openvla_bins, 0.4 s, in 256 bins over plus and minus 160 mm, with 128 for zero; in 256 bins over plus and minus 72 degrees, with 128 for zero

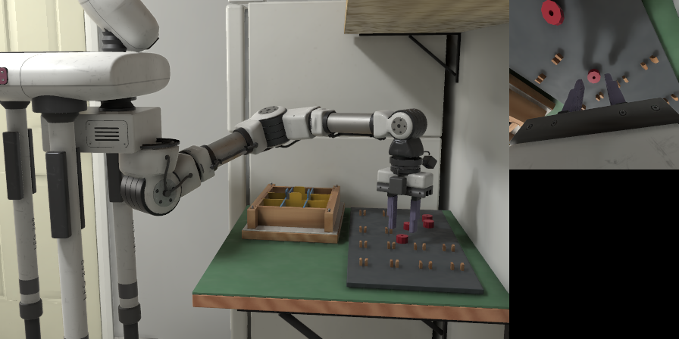R 328 123 1361, 0 98 19, 78 12 -61, 38. Base. Camera 1303, -1 -98 -18

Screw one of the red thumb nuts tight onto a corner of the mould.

128 142 130 128 127 127 89 128 128 128
